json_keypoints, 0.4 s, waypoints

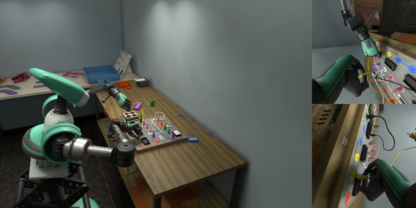R 546 -13 859, 64 -42 -65, 55 83 1, 0, tips 16 37 104, 19 55 108, 7 45 62, -10 42 56, -22 42 51. L 532 137 999, 74 -17 -65, 22 98 0, 0, tips 17 -35 107, 19 -56 108, 7 -45 63, -10 -43 55, -22 -42 51. Base. Camera 123 -1205 1667, 37 83 -41, 91 -41 0
{"right": {"points": [469.9, 37.7, 936.3, 540.9, -20.9, 858.7, 552.0, -4.2, 858.8], "thumb": [16.3, 36.8, 104.2], "index": [19.2, 55.2, 108.0], "middle": [6.6, 45.1, 62.3], "ring": [-10.0, 42.0, 56.1], "little": [-21.9, 41.6, 50.6]}, "left": {"points": [443.8, 157.1, 1077.5, 534.7, 147.2, 999.2, 530.3, 127.2, 999.2], "thumb": [17.2, -34.9, 106.7], "index": [18.6, -55.5, 108.5], "middle": [6.7, -45.1, 62.9], "ring": [-9.9, -43.0, 55.4], "little": [-22.1, -41.9, 50.5]}, "base": [0.0, 0.0, 0.000]}

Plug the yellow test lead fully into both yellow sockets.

{"right": {"points": [459.1, 35.0, 932.6, 530.1, -23.6, 855.0, 541.2, -6.9, 855.2], "thumb": [20.2, 53.7, 95.2], "index": [22.2, 37.4, 96.1], "middle": [6.6, 45.1, 62.2], "ring": [-10.5, 41.5, 56.8], "little": [-21.5, 41.7, 50.5]}, "left": {"points": [443.7, 157.0, 1077.6, 534.6, 146.9, 999.3, 530.3, 127.4, 999.3], "thumb": [17.7, -43.7, 102.2], "index": [20.6, -46.9, 103.2], "middle": [6.8, -44.3, 62.7], "ring": [-10.0, -43.0, 55.3], "little": [-21.4, -41.0, 51.4]}, "base": [-0.1, 0.0, 0.000]}
